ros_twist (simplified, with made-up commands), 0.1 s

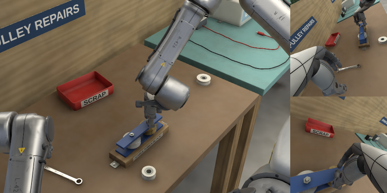R 558 -56 78, 13 7 -99, 75 -66 5, 4, tips 17 37 122, 19 65 123, 7 48 69, -11 46 61. L 585 326 181, 0 0 -100, -58 82 0, 47, tips 13 -19 134, 26 -82 135, 6 -82 135, -11 -44 71. Base. Camera 6 628 861, 50 -61 -61, -77 -64 1

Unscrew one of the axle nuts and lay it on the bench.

right_twist: {linear: {x: 0.002, y: -0.002, z: 0.008}, angular: {x: 0.00, y: -0.03, z: -2.04}}
right_gripper: {position: 0.012}
right_thumb: {thumb_x: 0.000, thumb_y: 0.000, thumb_z: 0.000}
right_index: {index_x: 0.000, index_y: 0.000, index_z: 0.000}
right_middle: {middle_x: 0.000, middle_y: -0.005, middle_z: 0.013}
right_ring: {ring_x: 0.000, ring_y: -0.007, ring_z: 0.010}
left_twist: {linear: {x: 0.000, y: 0.000, z: 0.000}, angular: {x: 0.00, y: 0.00, z: 0.00}}
left_gripper: {position: 0.047}
left_thumb: {thumb_x: 0.000, thumb_y: 0.000, thumb_z: 0.000}
left_index: {index_x: 0.000, index_y: 0.000, index_z: 0.000}
left_middle: {middle_x: 0.000, middle_y: 0.000, middle_z: 0.000}
left_ring: {ring_x: 0.000, ring_y: 0.000, ring_z: 0.000}
cmd_vel: {linear: {x: 0.000, y: 0.000}, angular: {z: 0.00}}
